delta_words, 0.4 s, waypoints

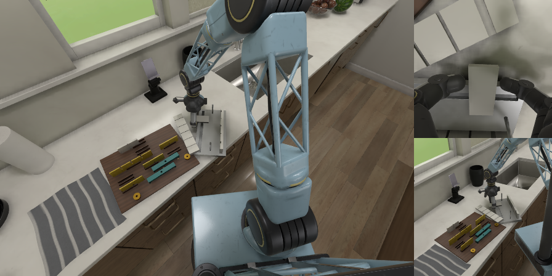R -64 733 620, 0 100 1, 6 -1 100, 51, tips 0 -39 160, 30 124 157, 0 36 163, -30 125 157. Camera 1677, 0 83 56, 100 0 0

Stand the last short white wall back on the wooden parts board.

R left 2 down 14t500500500i500500500m500500500r500501499
